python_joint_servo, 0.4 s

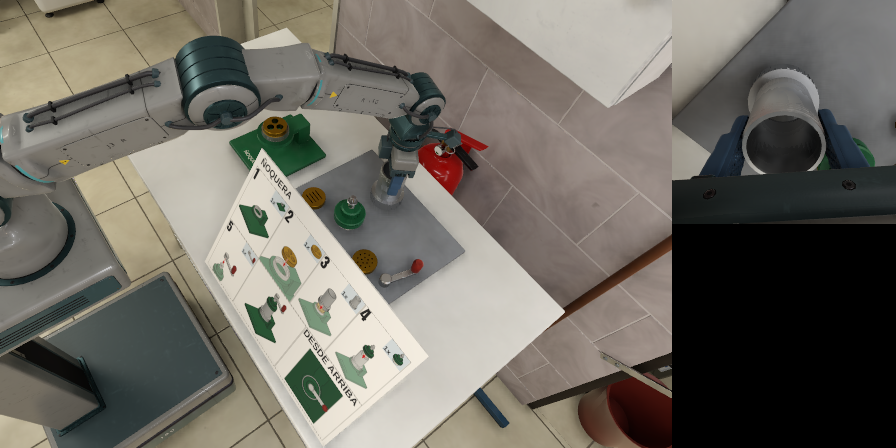R joints 22 66 9 49 -9 67 -157, 717 -222 93, -1 0 -100, -61 -79 1, 57. Torso joints 573. Base. Camera 218 -567 841, 37 36 -85, 80 -60 9
arm.servo_j([0.389, 1.146, 0.162, 0.857, -0.163, 1.162, -2.734])
arm.gripper.move(0.057)
torso.move(0.573)
base.move(0.000, 0.000, 0.000)

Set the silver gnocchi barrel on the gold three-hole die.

arm.servo_j([0.377, 0.928, 0.226, 1.168, -0.210, 1.075, -2.886])
arm.gripper.move(0.047)
base.move(0.000, 0.000, 0.001)
